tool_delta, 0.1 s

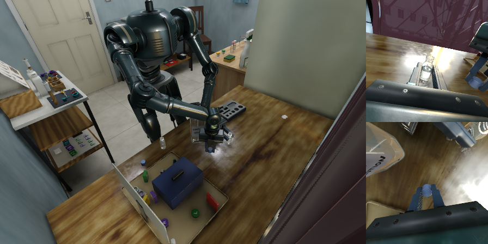R 101 705 614, -1 100 -1, 99 1 -16, 23. L 208 699 693, 58 14 -80, -81 0 -58, 26. Base. Camera 744, -3 65 76, 100 5 0

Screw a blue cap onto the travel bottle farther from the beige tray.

R504504460500500497495 L500500500500500500496 B500500500
